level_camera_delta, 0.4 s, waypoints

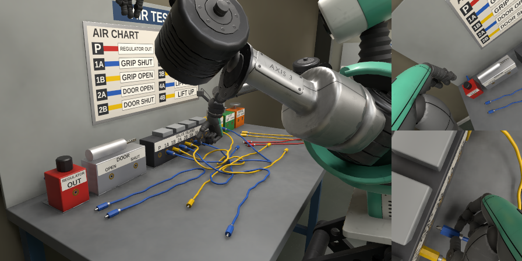R 14 364 1110, -59 76 -28, 47 60 64, 2, tips 17 34 107, 18 56 110, 7 45 62, -10 44 56, -23 42 51. L -87 -84 645, 0 100 0, 83 0 -56, 96, tips 15 12 123, 21 -106 124, 4 -106 125, -13 -107 122, -28 -104 102. Base. Camera 404, 0 27 96, 100 0 0

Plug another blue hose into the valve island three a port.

R491501506500500500498t502512493i503486491m500500500r500500500l500500500 L500500500
